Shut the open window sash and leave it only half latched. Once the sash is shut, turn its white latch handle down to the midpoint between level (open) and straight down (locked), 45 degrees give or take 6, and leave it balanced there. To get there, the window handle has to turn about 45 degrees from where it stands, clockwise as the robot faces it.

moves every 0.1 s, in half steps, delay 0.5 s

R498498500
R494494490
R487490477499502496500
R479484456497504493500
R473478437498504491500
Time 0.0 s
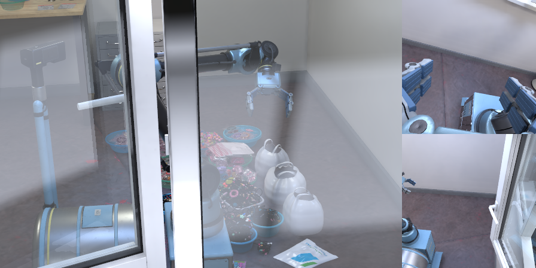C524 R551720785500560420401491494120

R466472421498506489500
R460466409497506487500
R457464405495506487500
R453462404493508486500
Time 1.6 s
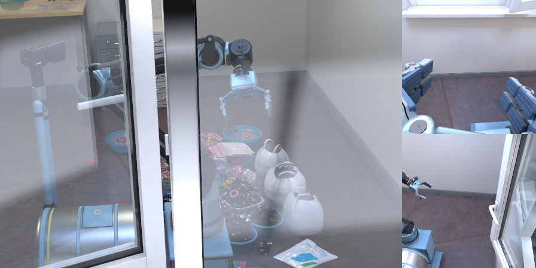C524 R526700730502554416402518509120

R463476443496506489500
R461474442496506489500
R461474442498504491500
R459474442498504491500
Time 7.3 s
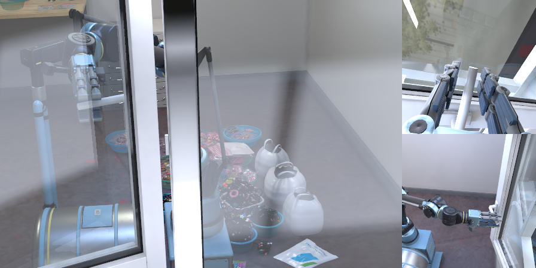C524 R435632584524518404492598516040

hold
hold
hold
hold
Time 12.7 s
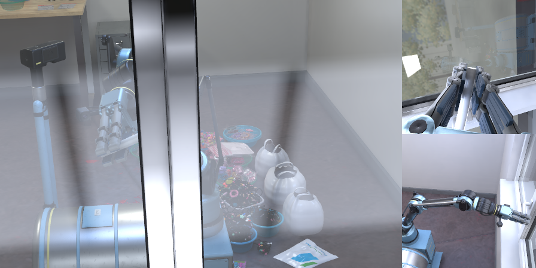C524 R451642544499523403539590521016

R522520493506496464500
R520516494504496470500
R516512493503496476500
hold
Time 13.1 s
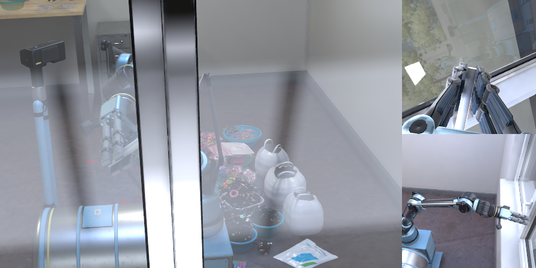C524 R454646545505525403558578523016

hold
R504500493499498494520
R501496494498500498526
R499496496498500498500
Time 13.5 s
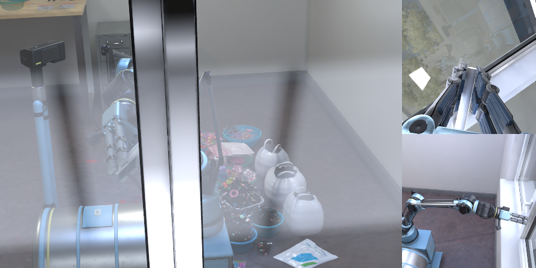C524 R456649545508525404568569524016

hold
R496498501499498496500
hold
R495498511
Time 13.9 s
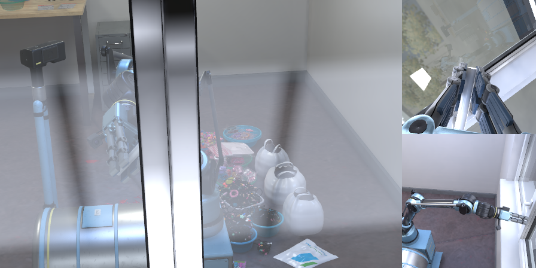C524 R456649545509525404569568524016

R495494523
R491488539
R491486551
R490482565
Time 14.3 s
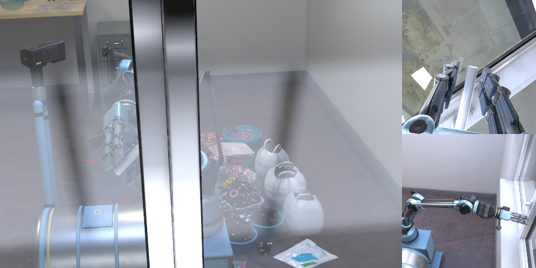C524 R457649544509524403569568523042

R488480573
R488480575
R490480574
R490482565
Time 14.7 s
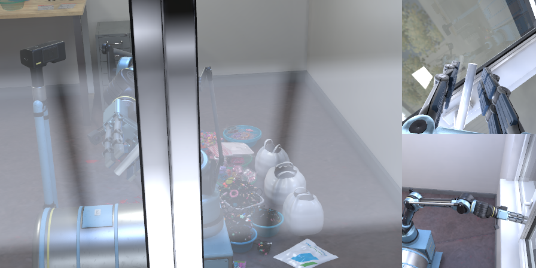C524 R456647550509523403570568523042

R490486557
R491490541
R494492527
R495496511
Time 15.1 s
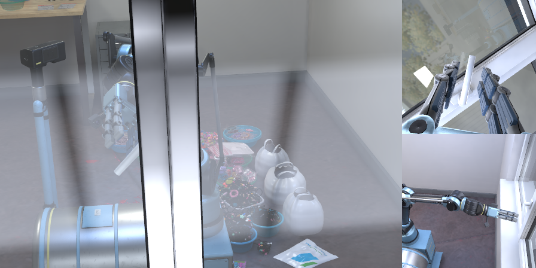C524 R455643564509523403570568523042

hold
hold
hold
hold
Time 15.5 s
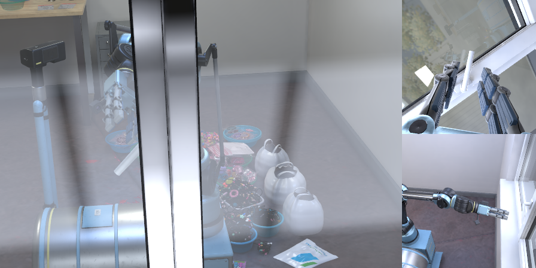C524 R454640577509523403570568523042

hold
hold
hold
hold
